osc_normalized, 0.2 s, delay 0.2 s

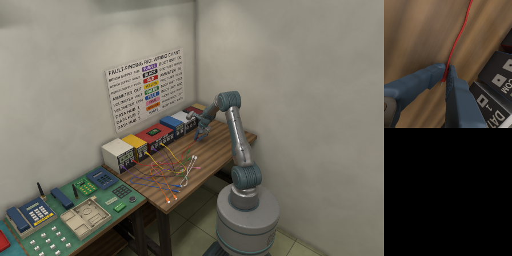R 597 -285 11, 39 8 -92, 90 20 40, 8. Base. Camera -455 1008 1087, 56 -66 -51, -77 -64 -1

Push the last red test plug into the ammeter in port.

[0.001, 0.004, 0.027, 0.000, 0.000, 0.000, 0.88, 0.000, 0.000, 0.000]
